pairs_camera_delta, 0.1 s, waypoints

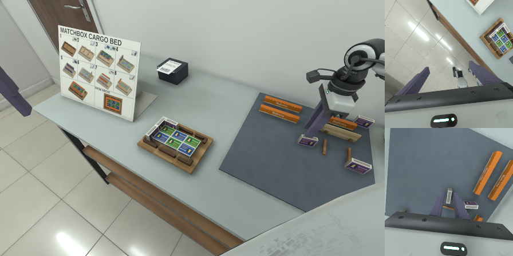R 394 6 595, 0 67 75, 32 -71 63, 27. L -380 -19 313, 0 67 74, 93 -28 25, 128. Base. Head -22 48. Camera 527, 0 -67 -74

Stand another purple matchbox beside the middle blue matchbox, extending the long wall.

R: position x=+15 y=+7 z=+3 rotation rx=-0.3 ry=+2.0 rz=+1.7 | L: position x=+1 y=+0 z=+0 | base forward=+0 left=+0 turn_left=+0.0 | head pan=-0.1 tilt=+0.0
